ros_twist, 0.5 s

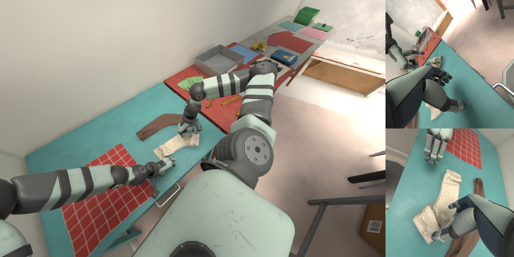R 323 -312 881, -29 -22 -93, 66 66 -36, 45, tips 12 0 105, 13 78 107, 5 36 63, -8 34 55. L 287 -108 852, 1 1 -100, 10 99 1, 59, tips 13 -4 104, 17 -75 105, 3 -75 105, -10 -75 102. Base. Head -52 58. Camera 96 -57 1491, 32 -42 -85, -79 -62 0

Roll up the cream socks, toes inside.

right_twist: {linear: {x: -0.016, y: -0.008, z: 0.003}, angular: {x: 0.18, y: -0.06, z: 0.58}}
right_gripper: {position: 0.043}
right_thumb: {thumb_x: 0.000, thumb_y: 0.003, thumb_z: 0.000}
right_index: {index_x: 0.000, index_y: 0.002, index_z: 0.001}
right_middle: {middle_x: 0.000, middle_y: 0.000, middle_z: 0.000}
right_ring: {ring_x: 0.000, ring_y: 0.000, ring_z: 0.000}
left_twist: {linear: {x: 0.000, y: 0.000, z: 0.000}, angular: {x: 0.00, y: 0.00, z: 0.00}}
left_gripper: {position: 0.059}
left_thumb: {thumb_x: 0.000, thumb_y: 0.000, thumb_z: 0.000}
left_index: {index_x: 0.000, index_y: 0.000, index_z: 0.000}
left_middle: {middle_x: 0.000, middle_y: 0.000, middle_z: 0.000}
left_ring: {ring_x: 0.000, ring_y: 0.000, ring_z: 0.000}
cmd_vel: {linear: {x: 0.000, y: 0.000}, angular: {z: 0.000}}
head: {pan: 0.00, tilt: 0.00}
